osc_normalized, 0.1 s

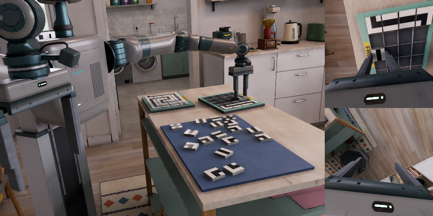R 397 -449 259, 0 0 -100, 0 -100 0, 128. L 465 817 37, 0 1 -100, -68 -73 0, 47. Base. Camera 817 -776 509, -45 84 -31, 89 45 -7

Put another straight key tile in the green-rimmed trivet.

[0.000, 0.000, 0.000, 0.000, 0.000, 0.000, -1.00, -0.003, 0.000, -0.005, 0.000, 0.000, 0.000, 0.07, 0.000, 0.000, 0.000]
